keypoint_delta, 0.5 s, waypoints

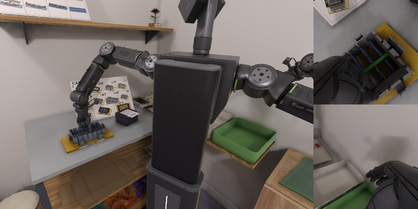R 538 218 735, -50 85 16, 33 2 94, 81, tips 13 -10 103, 18 89 104, 3 90 105, -11 90 102, -24 88 86. L -361 506 771, 40 83 -38, 53 -55 -64, 0, tips 12 -33 105, 20 -45 106, 5 -45 106, -9 -34 53, -18 -34 48. Base. Camera 578, 1 40 92, 100 -4 0

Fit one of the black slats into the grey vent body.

R500500500500500500500500500t500500500i500500500r500500500l500500500 L496486499505500504505500504t500496499i499502499m500502499r500500499l500500500 B500500500
